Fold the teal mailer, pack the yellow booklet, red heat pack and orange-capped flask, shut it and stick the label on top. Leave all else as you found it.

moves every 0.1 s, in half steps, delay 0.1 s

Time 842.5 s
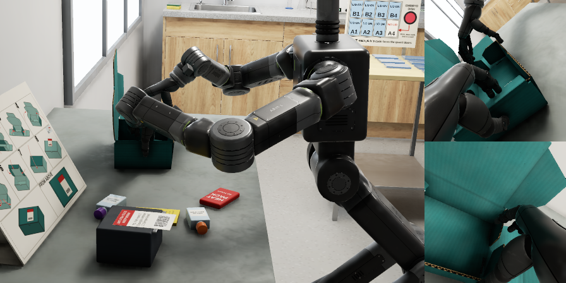C517 R463632744488598481401488501096t515481619i521599626m506612623r487598622l472597606e528616819 L464636691501596528497528404037t515482624i524430625m506430624r490460563l479461557e518605606

Rt500501500 L500506497494500501500t500495499i499507499m500503500
Rt500503501i500499500 Li500507499m500503500
Rt500505502i500498500m498493502 Li500506499r500500499l500499499
Rt500505502 L498502499498500499500t500497500
Rt500503501 Lr500499498l500499498
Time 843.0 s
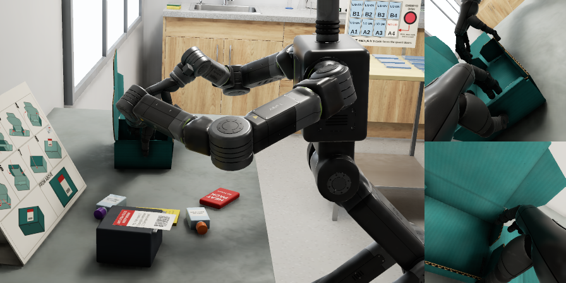C517 R463632744488598481401488501096t515485620i521597626m506613623r487598622l472597606e528616819 L464637691501597526497526403033t515480624i524431626m507431625r490460562l479460556e518604606

Rt500501500 Lr500499498
Rt500499499i500501500 L500502497497500500500i499507499m500503499
Rt500498500i500502500m498494503 L500504497494500501500r499500500l500501500
L500506497492500501500r499500501l500501501
Rt500501500 L499508494487500501500
Rt500501500i500508497m498496501r500511498l500510494 L497510493484500501500r500500501
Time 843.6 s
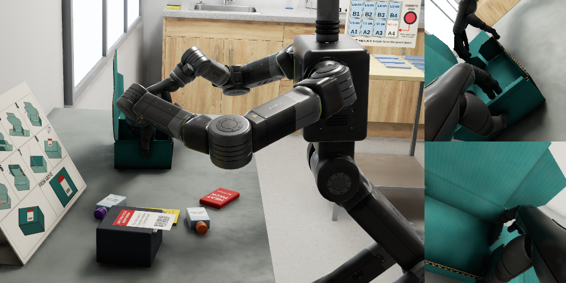C517 R463632744488598481401488501096t515483620i521599626m506613623r487598622l472597606e528616819 L464637691500597522497522403032t515479624i524431626m507432625r490459561l478460556e517603607

L497512493483500500500
Rt500499500i500498501m498493502r500497500l500499501 L497510493483500500500i500505499r500500501l501500501
Rt500502501i500493503 L499506494483500500500t500496500i500507499m500503500
Rt500511503i500488503m498490503 L499504494484500501500m500503500
Rt500519504i500487502m498488503 L498504496490500500500i499507499
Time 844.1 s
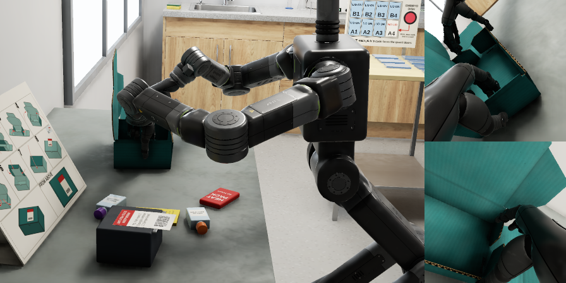C517 R463633744488598481401488501096t515483620i521601625m506613622r487601621l473598605e528616819 L464639690500599510497510401027t515476624i524433626m507434624r490459562l479460557e515600608

Rt500513503i500493501m498489503
Rt500505501i500501500m499490503 Lt500496499i499508498m500504499
R498500499500500500500t500501500i500504499m499491503 L498500499t500495499
Li499508498m499504499r500500499l500500499
Rr500499500 Lt500493498i499508498m499504499
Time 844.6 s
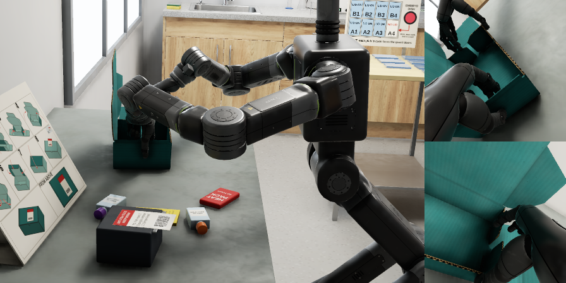C517 R463632744487597481401487501096t516490622i521593627m505610624r487599622l473597606e529616819 L464639690500600506497506400020t516472624i524437625m507438624r490459563l479460557e514599609

Rt499502501m499494502 Lt500492498i499508498
Rr500499500l500501500 Lt500490498i499509498m500504499
Rt499501501m499495501r500499500 Lt501489498r500500499
Rt499499500i500501500r500498500l500499500 L502500497t501488497i499510498m500505499
Rt499498500 L502502494496500502500t501486496i498512497m500506498l500499499
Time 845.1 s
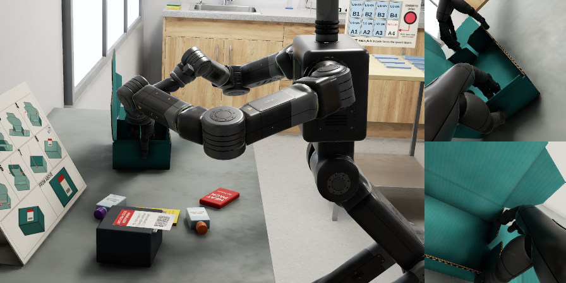C517 R463632744488597481401487501096t516490623i521594626m505608625r487598621l473597606e529616819 L464639689500600506497506400018t516472624i524438626m506440624r490459562l479460556e514599609

Rt499504502i500496499m499489501r500494500l500496502 L503502492494500501500t501485496m500507498
Rt500504502m499490501r500494500l500495502 Lt501485496i498513496
Rl500496502 L503502495t501484495m500507497r500499499
Rt500498499i500512499m500506500r500513500l499511495 L502502497t501482495i498513496m499507497l501500499
R501496498t500494497i500517497m500511498r500516499l499515492 L502502497t501481494i497513495m499507497
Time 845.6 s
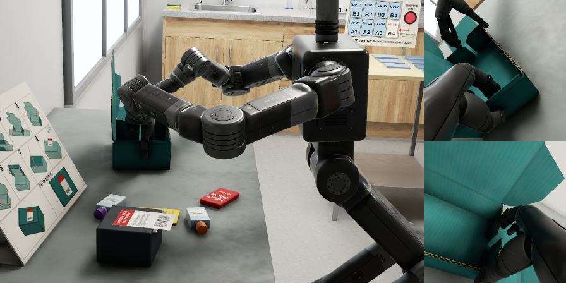C517 R463633744489598481401489501090t515490624i521591625m504599625r487591622l472593608e529616819 L464639688500600504498504400015t516470623i524440626m507442624r490459561l478460555e514599609

Rt500493497i500515497r500513498
Rt500496498r500507498l500507495 Lt501480493i497515494m500508496r500500499
Rt500499500l499506496
Rl499504498 L501498498t502478492i498516494m500510495r500500499l500500499
Rl499504498
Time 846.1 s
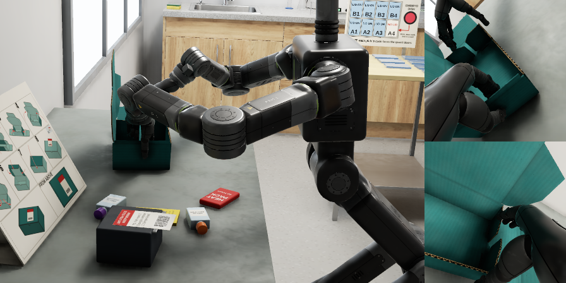C517 R463633744489598481401489501096t515484621i521609622m504609623r487609620l472606601e528616819 L464639688500600504498504400014t515469623i523440626m506442624r490458560l479460554e514599609

Rl500502499 Lt502476491i497517494r500500499
L502498501
Lt502475490i497517493m499511494r500499499
Rl500499500 Lt503474489i498518492m499512494l500499499
L502500501t503473489
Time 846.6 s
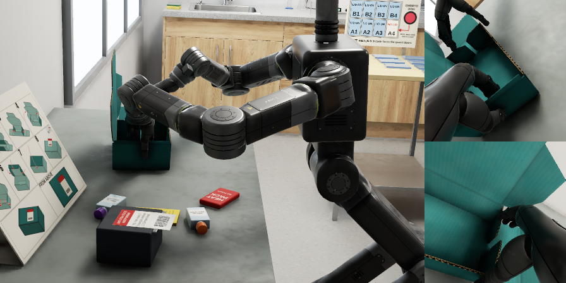C517 R463633744489598481401489501096t515484622i521609622m504610623r487610620l472608600e528616819 L464639688500600504498504400013t515469623i523441626m507442624r490458558l479460553e514599609

L504500501t503472488i496518492r500500499
L504500501t503471487i495518492m498513493
hold
Lt504470487i497520492m498514493r499499499l500500499
Lt504469486i497520491
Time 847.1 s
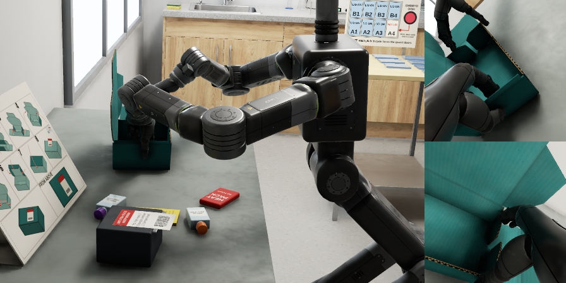C517 R463633744489598481401489501096t515484621i521609622m504610623r487610620l472607600e528616819 L464639688500600504498504400012t515468623i523441626m506442624r490458557l478459552e514599608

Lt505468485i498521491m499515492
hold
Lt505469486r500500499
L503504500t500476490i492515493m501507496l500499499
L503510500t498482493i491512495m502503498
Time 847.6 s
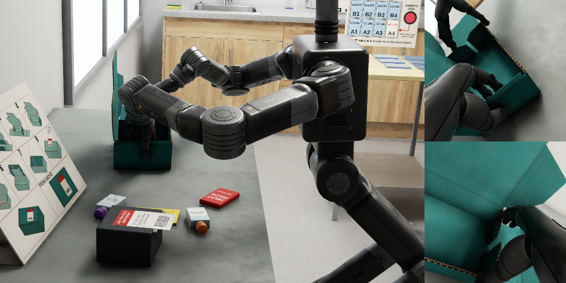C517 R463633744489598481401489501096t515484621i521609622m504610623r487610620l472607600e528616819 L464639688500600504498504400010t518469623i530443625m504446623r490457556l478459551e514599609

Rt500502500 L503516500t497486496i493510496m502501500
Rt500501500 L500522500t498490497i497509497m501501500
L500526500t498492498i498508497m500500501
L500528500t499492498i499506498
L501528498t499493498m500499500
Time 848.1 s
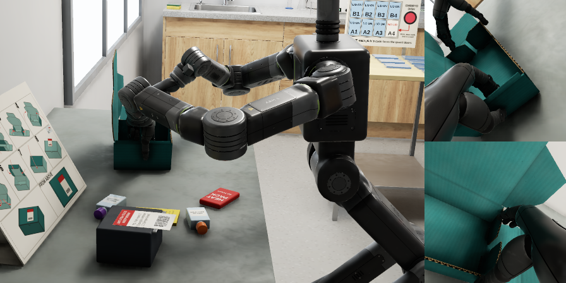C517 R464633744489598481401489501096t515485621i521609622m504610623r487610620l472607600e528616819 L464641688500600504498504400013t516470623i524443625m506443624r490457555l478458551e515600609

L501532498t500492499i499505499m500501499
L502534497t500492499
L501536496t500492499i499504499
hold
Li500502499
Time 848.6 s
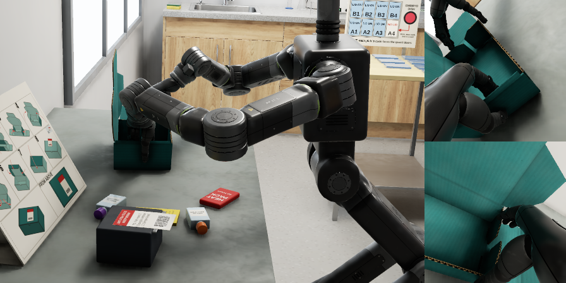C517 R464633744489598481401489501096t515485621i521609622m504610623r487610620l472607600e528616819 L464642689498600504497504400014t516473624i523445625m506444623r490457553l477458550e515600609

Lt499492498
hold
hold
L500506497501500498500t500488497i499503499m500501500r500500504l501501501
L502510497501500496500t501476492i498508497m499507497r500500505l501501502
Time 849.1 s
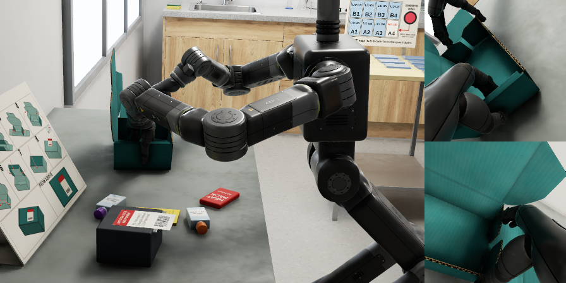C517 R464633744489598481401489501096t515484621i521609622m504610623r487610620l472607600e528616819 L464642689497600503497503400014t516474624i523446624m506444623r490457552l477458550e514600609

L501508498502500497500t503464484i497515493m499512493
L503502500502500497500t503464484i497515493m499511494r500500503l501500500
L503498500t503465483i497516492m500509496
Ri500499500 L502494501501500498500t503465483i498517492
Rm501499501 L502492501t503464483i498518492m499510495
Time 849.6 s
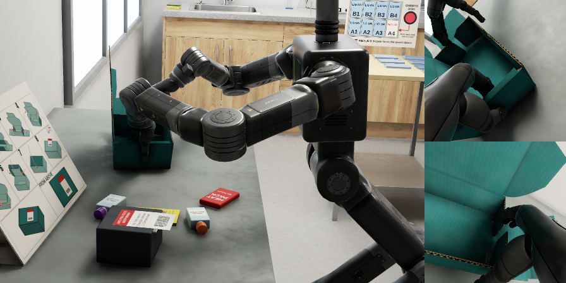C517 R463633744489598481401489501096t515485621i521609623m503610623r487610620l472607600e528616819 L463642689497600502497502400003t518468623i523449623m508450621r490457554l478458551e514600609

L504492501i495516493
Lr500500501
Ri500501500 Lt501464482i495517491
hold
hold
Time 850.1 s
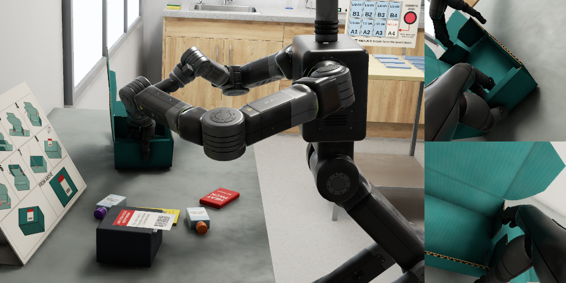C517 R463633744489598481401489501096t515485621i521609623m504610624r487610620l472607600e528616819 L464641689497600502497502400002t518468624i524449624m503452621r490456555l478458551e514600609

hold
Rm500500499
Lt499464482i495518491m502509495
L503496500
L506496499
hold
L503498500
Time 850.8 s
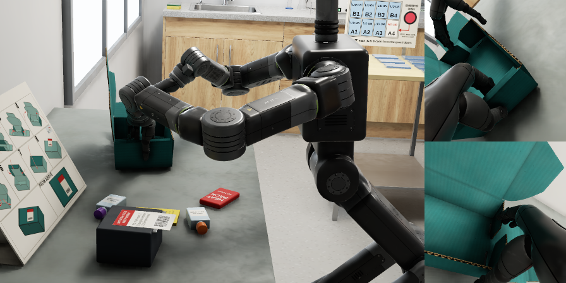C517 R463633744489598481401489501096t515485621i521609623m504609623r487610620l472607600e528616819 L464641689497600503497502400003t519468624i524449624m507451622r490456555l478458551e515600609

hold
hold
L503500500t497469486i496514493m498506496l500500499
L503506500t496473489i497512494m498504497
L502512501t495476491i497510495m499503498
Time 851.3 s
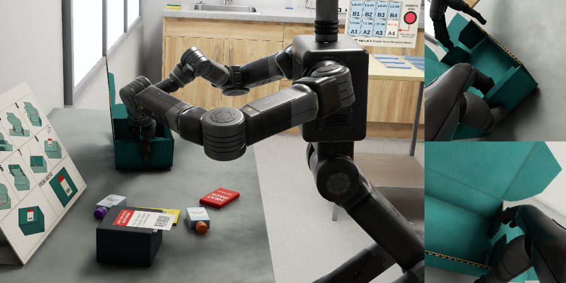C517 R463633744489598481401489501096t515485621i521609623m504610623r487610620l472607600e528616819 L464641689497600502497502400003t518468624i524449625m506452621r490456555l478458551e515600609

L500516500t495478492i496509496m500502499
L500518500t495479492
L501522498t496480493m500501500
L500526500t495481493i499508497
L500532500t500480494
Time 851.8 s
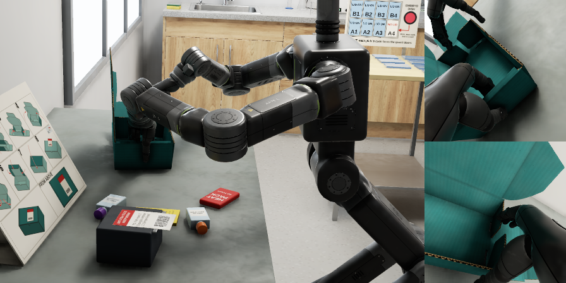C517 R464633744489598481401489501096t515485621i521609623m504610623r487610620l472607600e528616819 L464642689496600503497502400004t517469624i522449624m506451621r490457554l478458550e515601609

L498534499t500481494i499507498
L500536497
L500538497
Lt499481494i499506497m499500500
hold
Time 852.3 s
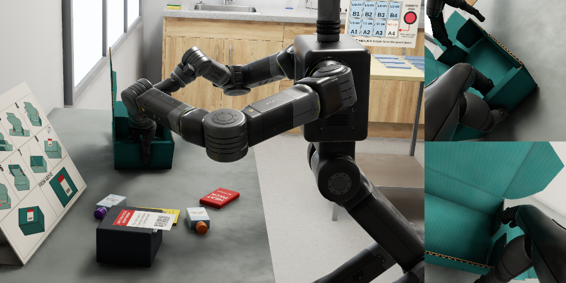C517 R464632744489598481401488501096t515485621i521609623m504610623r487610620l472607600e528616819 L464642689495600502497502400004t518470624i522450625m506452621r490457553l478458550e515601609

hold
hold
L501536498t498484495i499504498m501499500
L501538498t498487496i500503498m501498501
Lt498488497i500502499m500497501
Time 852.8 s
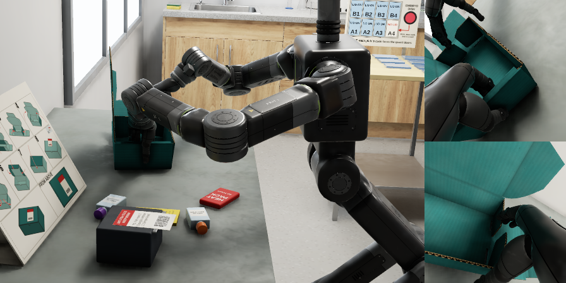C517 R464632744489598481401488501096t515485621i521609623m504610623r487610620l472607600e528616819 L464643689495600502497502400005t518470624i523450624m506451622r490457552l478458550e515601609

L501538498t498489498
L502538497t498490498i500501500m500498501
L501538496
Rm500500501 L501540496
Lt498490498i499500500
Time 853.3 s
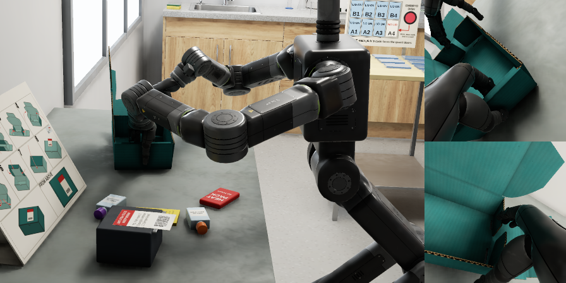C517 R464632744489598481401488501096t515485621i521609623m504610623r487610620l472607600e528616819 L464644689494600502496502400008t518472625i523450624m506448623r490458551l478458550e515601609

L502540497r499499506l501500501
Rm500499500 L502538497m500499501
Ri499500500 Lt499491498r500501502
Rm501499500
L500514497
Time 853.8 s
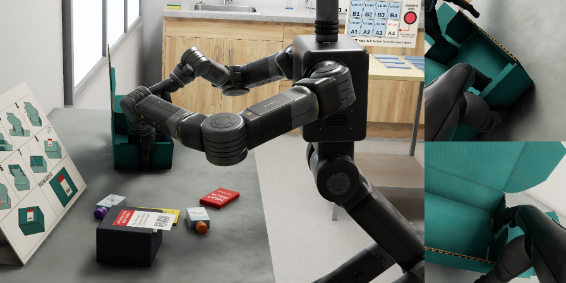C517 R463633744489598481401489501096t515485621i522609623m503610624r487610620l472607600e528616819 L464647689497600502496502400008t517472625i522450624m506447624r490456556l478459551e515603610

Lr500501501l500500501
Ri499500499
Rm501499500 Lt499493498
Lt500498500l500500499
Lt500501500r500500499
Ri499502500 Lt500501500i500498500m500498500
